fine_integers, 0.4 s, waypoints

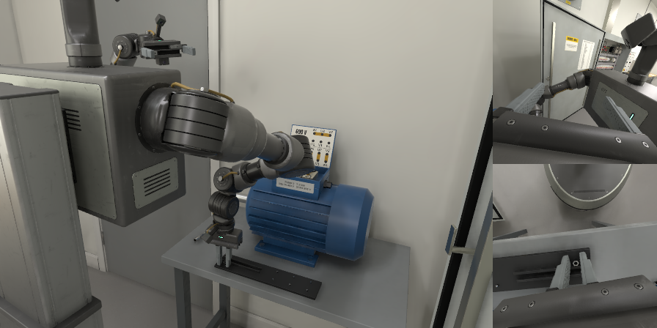R 390 -98 23, 0 0 -100, -19 98 0, 19. L 370 61 673, -46 -89 -7, -88 46 -6, 110. Base. Camera -394 -632 701, 81 47 -33, 51 -86 2
39021,-9783,2270,3014,-31256,-17,1928,36966,6128,67292,8447,-14923,8718,11000,0,0,0

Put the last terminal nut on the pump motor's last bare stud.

39036,-9792,2112,3011,-31261,-35,728,36962,6076,67297,8449,-14926,8717,11000,-21,0,6
